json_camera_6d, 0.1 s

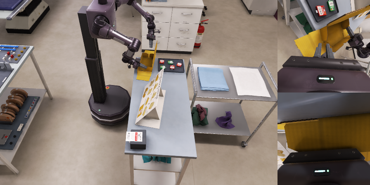R 67 -244 2020, 91 38 14, 20 -72 67, 2. L 128 -482 2176, -1 100 7, -54 5 -84, 15. Base. Camera 2181, 1 -68 -73
{"right": {"position": [0.067, -0.244, 2.020], "rotation": [-0.356, 0.580, 0.733, 0.199, -0.719, 0.666], "gripper": 0.002}, "left": {"position": [0.128, -0.482, 2.176], "rotation": [0.843, 0.049, -0.535, -0.537, 0.052, -0.842], "gripper": 0.015}, "base": [0.000, 0.000, 0.000]}

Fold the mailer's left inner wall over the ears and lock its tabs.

{"right": {"position": [0.067, -0.243, 2.021], "rotation": [-0.360, 0.580, 0.731, 0.198, -0.718, 0.667], "gripper": 0.001}, "left": {"position": [0.132, -0.486, 2.192], "rotation": [0.876, 0.063, -0.479, -0.482, 0.051, -0.875], "gripper": 0.000}, "base": [0.000, 0.000, 0.000]}
